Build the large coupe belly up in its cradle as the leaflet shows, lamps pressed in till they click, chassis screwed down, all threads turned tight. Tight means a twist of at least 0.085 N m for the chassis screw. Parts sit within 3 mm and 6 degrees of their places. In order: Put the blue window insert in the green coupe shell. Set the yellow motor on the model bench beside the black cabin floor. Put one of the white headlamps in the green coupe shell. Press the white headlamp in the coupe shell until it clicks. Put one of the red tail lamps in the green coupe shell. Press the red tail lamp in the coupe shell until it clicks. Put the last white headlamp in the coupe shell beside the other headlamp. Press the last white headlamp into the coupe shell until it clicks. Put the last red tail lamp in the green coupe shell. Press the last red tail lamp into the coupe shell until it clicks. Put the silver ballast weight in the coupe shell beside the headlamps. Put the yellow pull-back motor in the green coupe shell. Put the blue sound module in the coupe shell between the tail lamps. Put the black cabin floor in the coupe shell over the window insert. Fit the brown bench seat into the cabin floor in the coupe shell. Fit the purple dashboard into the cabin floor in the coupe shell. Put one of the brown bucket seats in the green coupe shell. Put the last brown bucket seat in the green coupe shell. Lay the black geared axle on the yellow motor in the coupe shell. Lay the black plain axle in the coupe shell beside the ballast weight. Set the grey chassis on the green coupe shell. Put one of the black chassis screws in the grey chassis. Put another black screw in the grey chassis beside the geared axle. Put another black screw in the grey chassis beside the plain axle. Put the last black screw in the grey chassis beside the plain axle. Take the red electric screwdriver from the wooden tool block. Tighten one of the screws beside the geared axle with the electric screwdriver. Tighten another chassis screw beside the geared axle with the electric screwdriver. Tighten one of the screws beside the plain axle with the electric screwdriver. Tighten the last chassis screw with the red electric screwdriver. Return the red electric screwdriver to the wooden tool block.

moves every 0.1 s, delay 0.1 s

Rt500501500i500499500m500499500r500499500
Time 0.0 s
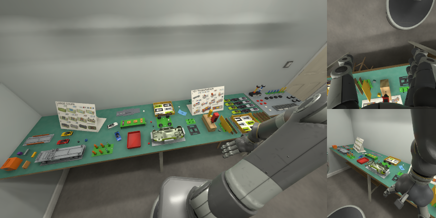C545 R633694333500600500400500507152t500408676i530590678m500590678r470590678e595545290

R496500501500503500500t500509500i500491500m500491500r500491500
R490500502500509500500t500512500i500488500m500488500r500488500
R479500504500517500500t500510499i500489499m500489499r500489499
R469500506500526500500t500508499i500490499m500490499r500490499
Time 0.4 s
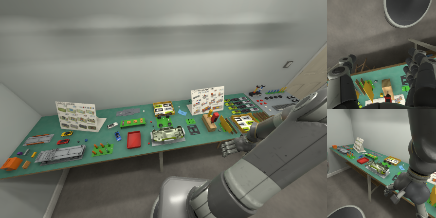C545 R628695334500600500402500522135t500419676i530578678m500578678r470578678e591544292

R463499506500531500500t500507500i500489500m500489500r500489500
R461499507500532500500t500507500i500488500m500488500r500488500
R468500506500527500500t500507500i500488500m500488500r500488500
R478501504500518500500t500508499i500488500m500488500r500488500
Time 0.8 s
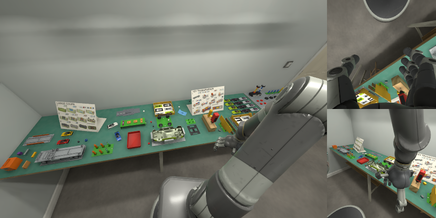C545 R613694337500600500422500563113t500427676i530563678m500563678r470563678e581541297

R489500502500510501500t500508499i500488500m500488500r500488500
R496500500t500509500i500488500m500488500r500488500
Rt500510500i500488500m500488500r500488500
R500500500t500511500i500488500m500488500r500488500
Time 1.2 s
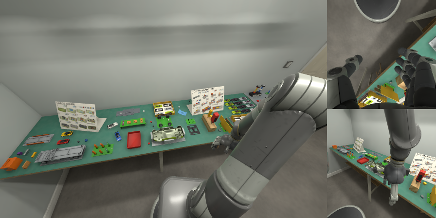C545 R610695338500600500429500570089t500437676i530549678m500549678r470549678e579540298

Rt500511500i500488500m500488500r500488500
Rt500511500i500488500m500488500r500488500
R500499500t500511500i500488500m500488500r500488500
Rt500512500i500488500m500488500r500488500e495502498
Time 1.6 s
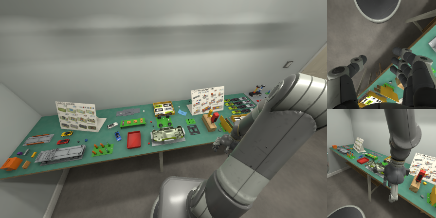C545 R610694338500600500428500570061t500449676i530534678m500534678r470534678e579540298

Rt500512500i500494500m500494500r500494500e494504496
Rt500512500i500495500m500495500r500495500e494505494
Rt500512500i500496500m500496500r500496500e494505493
Rt500512500e493507492
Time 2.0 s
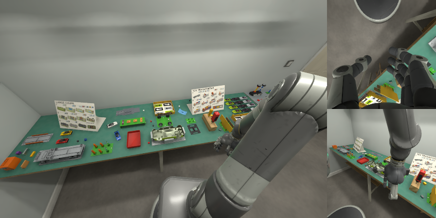C545 R610690338500600500428500570040t500463676i530526678m500526678r470526678e576538295

Rt500503500e492508491
R500499500t500510497i500494498m500494498r500494498e491509490
Rt500503500i500499500m500499500r500499500e491510489
Rt500509498i500497499m500497499r500497499e490511489
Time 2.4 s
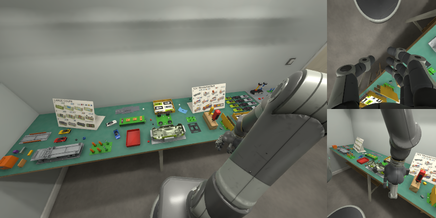C545 R610684338500600500428500570027t500471675i530522677m500522677r470522677e574534292

Rt500501501i500502501m500502501r500502501e490512489
Rt500503499i500499500m500499500r500499500e490513489
Rt500499501i500502501m500502501r500502501e490514489
Re490514489
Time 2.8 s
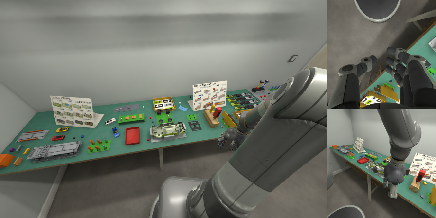C545 R610674338500600501428499570024t500475675i530522678m500522678r470522678e568531286

Re491514489
Re491515490
Re491515490
Re491515490
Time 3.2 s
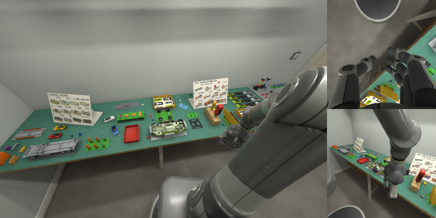C545 R610665338500600501428500570026t500474676i530523678m500523678r470523678e564529281

Re491516491
Re491517491
R500501500e492517491
Re493516492
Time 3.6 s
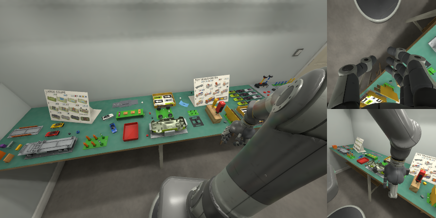C545 R610656338500600500428500570026t500474676i530523678m500523678r470523678e559527277

Re494513494
Re496510496
Re497508497
R500501500
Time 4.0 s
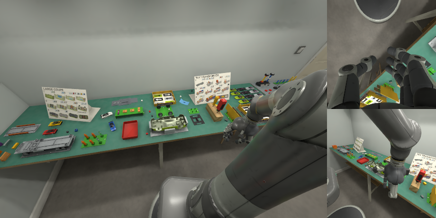C545 R610650338500600500428500570026t500474676i530523678m500523678r470523678e557526274

Re499505498
hold
hold
hold
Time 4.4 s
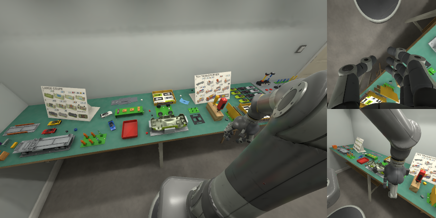C545 R610649338500600500428500570026t500474676i530523678m500523678r470523678e557526274

hold
hold
B506500505
B519500515
B532501526
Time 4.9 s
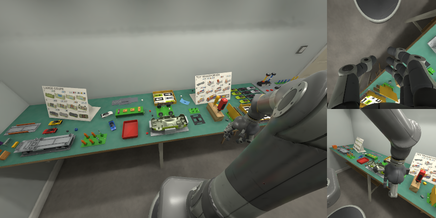C545 R610649338500600501428499570026t500474676i530523678m500523678r470523678e557526275

B543501535
R499501501 B552502541
R499500501 B558502546
B560503547
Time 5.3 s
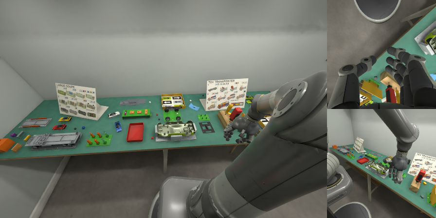C545 R609649338500600500428499570026t500474676i530523678m500523678r470523678e557526274

B558503547
B552502541
B544502533
B533501526
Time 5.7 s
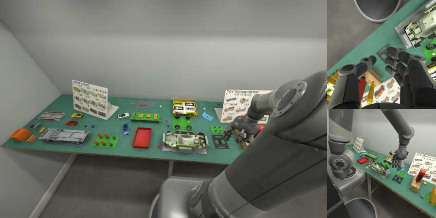C545 R609649338500600500428500570026t500474676i530523678m500523678r470523678e557526273

B520501515
R501499497
hold
hold
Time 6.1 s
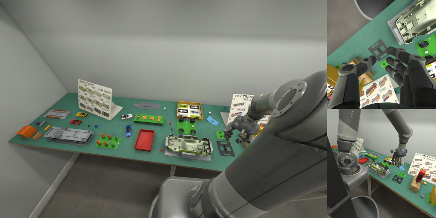C545 R610649338500600500428500570026t500474676i530523678m500523678r470523678e557526274

hold
R500494501
R500488502
R501486512
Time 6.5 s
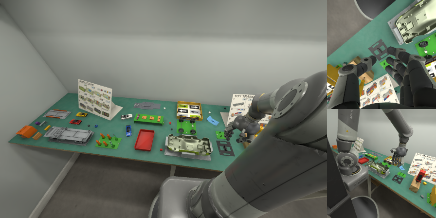C545 R610646338500600500428499570026t500474676i530523678m500523678r470523678e556526273

R503489525
R505501540
R506513550
R506522556500501500500
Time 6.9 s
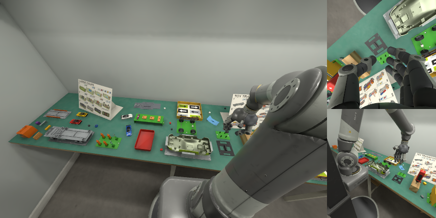C545 R612646354499600500428500570026t500474676i530523678m500523678r470523678e563529283

R506526556
R507528555
R507528556
R506528556501500499500
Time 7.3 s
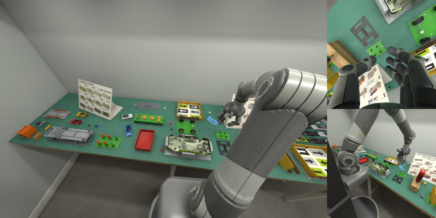C545 R615658379499600499429500571026t500474676i530523678m500523678r470523678e574541304

R506528556
R506530553
R506534548502501499500
R505537538
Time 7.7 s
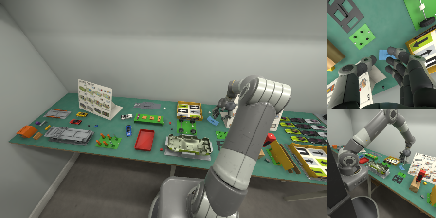C545 R617671402499600499430501571026t500474676i530523678m500523678r470523678e580559322

R503536526
R502528514
R501518505
R501508501
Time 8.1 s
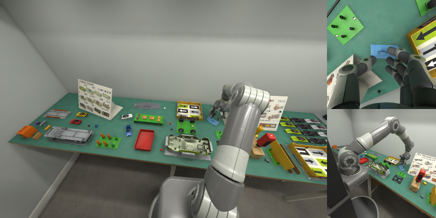C545 R618684410500600499430500571026t500474676i530523678m500523678r470523678e582569330

hold
hold
R500499499500500500500
hold
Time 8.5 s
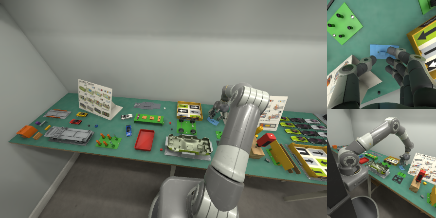C545 R618684410500600500430500571026t500474676i530523678m500523678r470523678e582569330

R500500500
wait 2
R499507501
R498514502
R498522503
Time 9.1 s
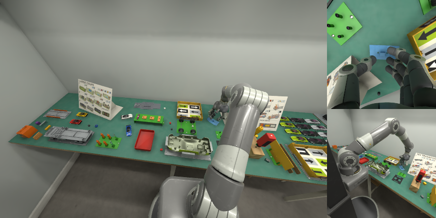C545 R618687410500600500430500571026t500474676i530523678m500523678r470523678e582571331

R498525503500499500500
R499519501
R499510500
hold
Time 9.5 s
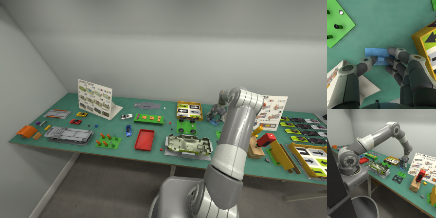C545 R617695411500600500429500571026t500474676i530523678m500523678r470523678e583575333

hold
hold
Rt500504500i500495500m500495500r500495500
Rt500505500
Rt500505500i500494500m500494500r500494500
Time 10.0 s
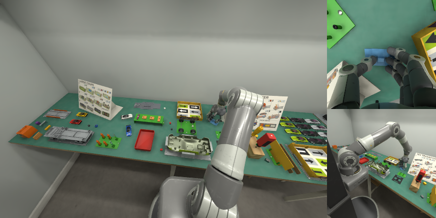C545 R617696411500600500429500571021t500476676i530520678m500520678r470520678e583575333

Rt500505500i500494500m500494500r500494500
Rt500505500i500494500m500494500r500494500
Rt500499500i500494500m500499500r500494500
Rt500499500i500494500m500500499r500494500
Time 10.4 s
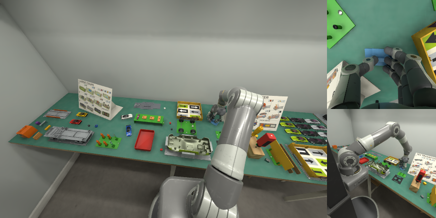C545 R617695411500600500429500571015t500479676i530514678m500517679r470514678e583575333

Ri500494500r500494500
Rt500503499i500499499m500497499r500499499
Rt500506498i500499499m500495499r500499499
Rt500510497i500498498m500493498r500498498
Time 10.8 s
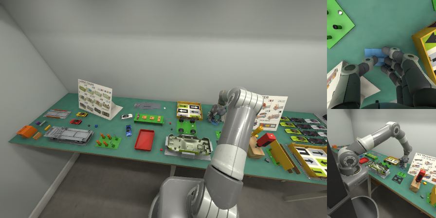C545 R617696411500600500429500571015t500479676i530509678m500517679r470509678e583575333

Rt500510497m500493498
Rt500509497i500497499m500492498r500497499
Rm500491497
hold
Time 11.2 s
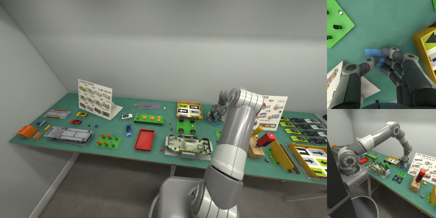C545 R617695411500600500429500571013t500481675i530507676m500518679r470507676e583575333

Rm500490497
hold
R500499500
R500494500
R500487500
R500475500
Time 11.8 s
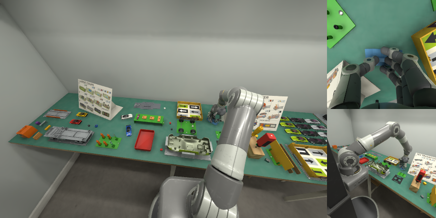C545 R617695411500600500429500571013t500482675i530506676m500518679r470506676e583575333

R500465499
R496459495500499500500
R490459489500497500500
R480465480499494500500
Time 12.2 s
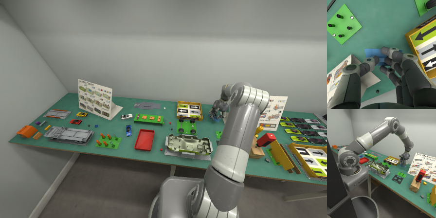C545 R616678409500600501428500570013t500482675i530506676m500518679r470506676e579563326

R471473470499492500500
R463484463499490500500
R458493458499488501500
R456499456499487501500
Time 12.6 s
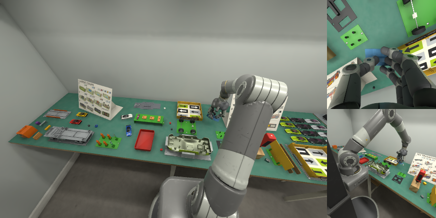C545 R602668395501600500419500559013t500482675i530506676m500518679r470506676e572547313

R456500455499487500500
R456500455499488500500
R456500456499488501500
R456500456499487501500
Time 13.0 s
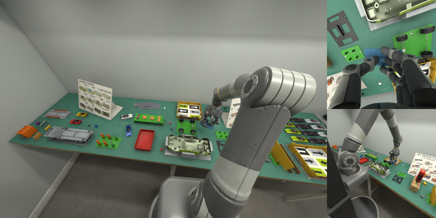C545 R583668375501600501410500543013t500482675i530506676m500518679r470506676e563535299

R456500455499487501500
R456501455499487501500
R458503457499488500500m500489496
R464509463499490500500
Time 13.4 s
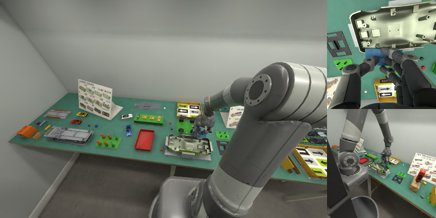C545 R563668355500600501403500524013t500482675i530506676m500518679r470506676e553528285

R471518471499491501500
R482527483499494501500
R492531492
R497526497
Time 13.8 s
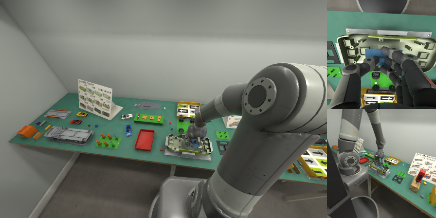C545 R552678345500600500401501513013t500482675i530506676m500518679r470506676e552529288

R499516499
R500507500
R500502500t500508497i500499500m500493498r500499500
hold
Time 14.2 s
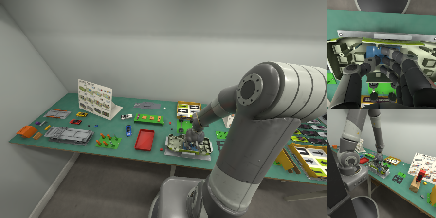C545 R552684344500600500401500513000t500487673i530506676m500509676r470506676e554531292

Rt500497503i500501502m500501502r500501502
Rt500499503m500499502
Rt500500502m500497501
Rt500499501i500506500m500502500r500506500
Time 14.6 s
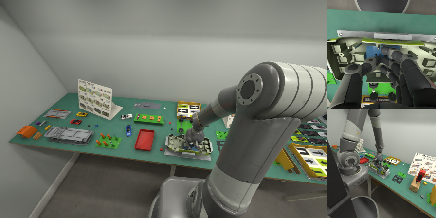C545 R552684344500600500401500513000t500487676i530507678m500509678r470507678e554531292

Rt500490500i500514500m500512500r500514500
Rt500486500i500517500m500515500r500517500
Rm500512500
hold
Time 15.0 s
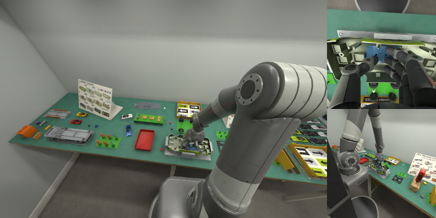C545 R552684344500600500401500513023t500476676i530522678m500522678r470522678e554531292

hold
Rt500499500
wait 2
R500502500
R500505499
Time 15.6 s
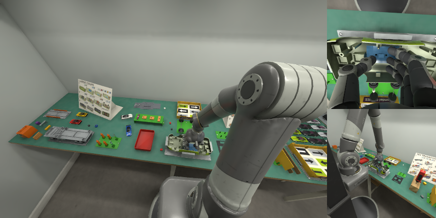C545 R552684344500600500401500513028t500473676i530525678m500524678r470525678e554531293

R500507499
R500507499
R500506499
R500505499
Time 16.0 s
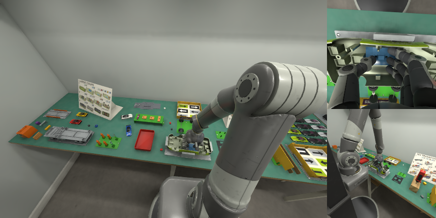C545 R552687344500600500401500513028t500473676i530524678m500524678r470525678e554532295

R500504499
R500503499
hold
hold
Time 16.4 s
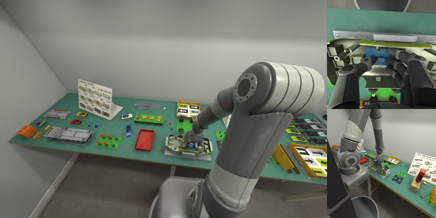C545 R552688344500600500401500513027t500474676i530524678m500524678r470525678e555532296

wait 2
Rt500504500i500497500m500496500r500496500
Ri500496500m500495500r500495500
Rt500504500i500496500m500495500r500495500
R500500500t500504500i500496500m500495500r500499500
Rt500504500i500496500m500495500r500501500
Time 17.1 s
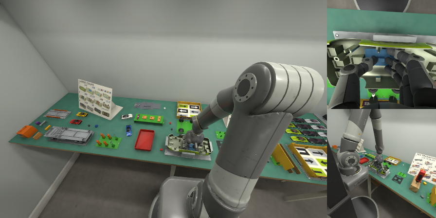C545 R552688344500600500401500513018t500478676i530519678m500519678r470520678e555532296

Rt500504500i500496500m500495500
Rt500499500i500495500m500501500
Ri500495500m500501500
Ri500495500
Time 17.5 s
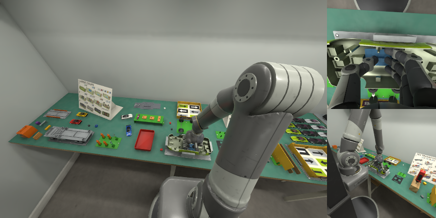C545 R552688344500600500401500513017t500478676i530514678m500518678r470522678e555532296

Ri500495500
Ri500495500
Ri500501500m500499500r500499500
Rt500504499i500500499m500497499r500498499
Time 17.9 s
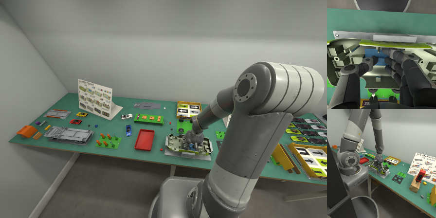C545 R552688344500600500401500513017t500478676i530510678m500518678r470521678e555532296

Rt500507498i500498499m500495499r500496499
Rt500509497i500496499m500495498r500495499
Ri500497499m500495498
Rt500508497i500497499m500493498r500497499
Rm500492498
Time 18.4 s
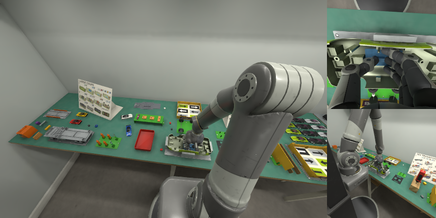C545 R552688344500600500401500513014t500481675i530506677m500518678r470516677e555532296

hold
R500499500r500499500
R500496502
R499493503499500500500
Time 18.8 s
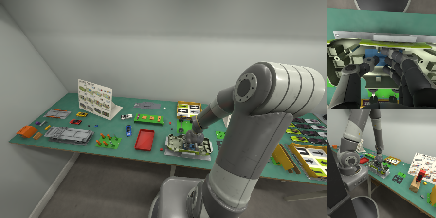C545 R552688344500600500401500513013t500482675i530505676m500519679r470515677e555532296

R499491504
R500491504499501500500
R500494503
R500498501499500500500t500506498m500491497
